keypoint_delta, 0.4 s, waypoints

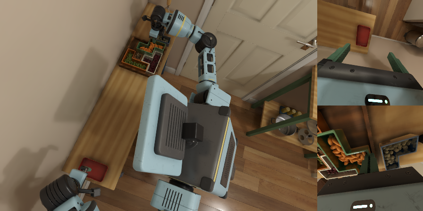R 88 987 783, 0 100 -1, 33 1 94, 4. L -206 789 -64, 0 100 0, -34 0 -94, 110. Base. Camera 1063, 11 94 32, 99 -12 0

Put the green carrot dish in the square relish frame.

R501522499499500506496499498 L500500500 B500500500
